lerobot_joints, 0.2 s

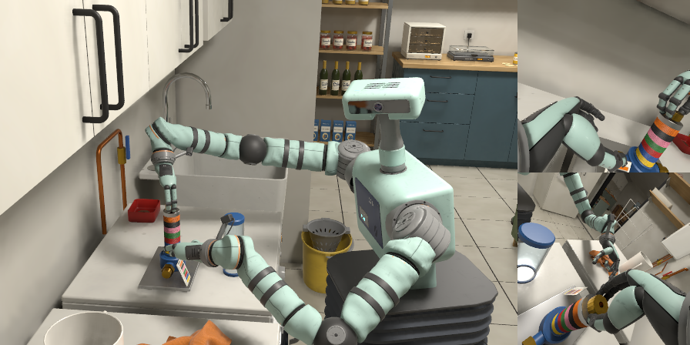R joints 97 37 -47 42 144 -114 -25, 635 -121 199, 0 1 -100, -3 100 1, 28, tips 13 18 104, 20 58 105, 6 59 105. L joints 54 36 -29 102 58 -53 102, 614 21 148, 14 -90 -40, -99 -15 0, 41, tips 13 -3 104, 12 -76 105, 5 -37 62. Torso joints 195. Base. Camera 642 1286 832, -16 -92 -36, -99 16 2
{"right_j1.pos": 96.8, "right_j2.pos": 37.4, "right_j3.pos": -46.8, "right_j4.pos": 42.5, "right_j5.pos": 143.7, "right_j6.pos": -113.6, "right_j7.pos": -25.3, "right_grip.pos": 34, "right_thumb_x.pos": 13.1, "right_thumb_y.pos": 18.4, "right_thumb_z.pos": 104.3, "right_index_x.pos": 19.9, "right_index_y.pos": 58.3, "right_index_z.pos": 105.3, "right_middle_x.pos": 5.8, "right_middle_y.pos": 58.8, "right_middle_z.pos": 105.2, "left_j1.pos": 54.4, "left_j2.pos": 36.2, "left_j3.pos": -29.2, "left_j4.pos": 102.1, "left_j5.pos": 57.6, "left_j6.pos": -53.4, "left_j7.pos": 102.2, "left_grip.pos": 50, "left_thumb_x.pos": 12.5, "left_thumb_y.pos": -3.1, "left_thumb_z.pos": 104.3, "left_index_x.pos": 12.5, "left_index_y.pos": -75.8, "left_index_z.pos": 105.2, "left_middle_x.pos": 5.3, "left_middle_y.pos": -36.6, "left_middle_z.pos": 62.2, "t1.pos": 195.3, "forward.pos": 0.0, "left.pos": 0.0, "turn_left.pos": 0.0}

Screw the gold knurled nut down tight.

{"right_j1.pos": 96.0, "right_j2.pos": 39.0, "right_j3.pos": -47.3, "right_j4.pos": 46.3, "right_j5.pos": 141.7, "right_j6.pos": -110.8, "right_j7.pos": -22.5, "right_grip.pos": 28, "right_thumb_x.pos": 13.1, "right_thumb_y.pos": 18.4, "right_thumb_z.pos": 104.3, "right_index_x.pos": 19.9, "right_index_y.pos": 53.2, "right_index_z.pos": 105.3, "right_middle_x.pos": 5.8, "right_middle_y.pos": 53.8, "right_middle_z.pos": 105.2, "left_j1.pos": 54.4, "left_j2.pos": 36.2, "left_j3.pos": -29.2, "left_j4.pos": 102.2, "left_j5.pos": 57.6, "left_j6.pos": -53.4, "left_j7.pos": 102.2, "left_grip.pos": 50, "left_thumb_x.pos": 12.5, "left_thumb_y.pos": -3.2, "left_thumb_z.pos": 104.4, "left_index_x.pos": 12.6, "left_index_y.pos": -75.5, "left_index_z.pos": 104.9, "left_middle_x.pos": 5.3, "left_middle_y.pos": -36.1, "left_middle_z.pos": 62.0, "t1.pos": 195.3, "forward.pos": -0.1, "left.pos": 0.0, "turn_left.pos": 0.0}
